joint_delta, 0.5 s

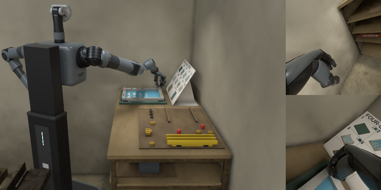R joints 54 43 -53 53 36 -60 66, 759 -396 950, 0 0 -100, 79 -61 0, 13, tips 17 32 123, 25 60 124, 6 62 124, -14 43 56. L joints 21 85 -101 125 -37 -50 124, 291 261 787, 0 0 -100, -100 0 0, 30, tips 17 -24 124, 26 -70 125, 6 -70 125, -13 -41 66. Torso joints 735. Base. Camera -1345 -1153 1597, 87 37 -31, 40 -92 1

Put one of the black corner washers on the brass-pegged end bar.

R498503501506499497501487t500510497i500498499m500494498r500499501 L500500500500500500500501t500500500i500500500m500500500r500500499 B500500500
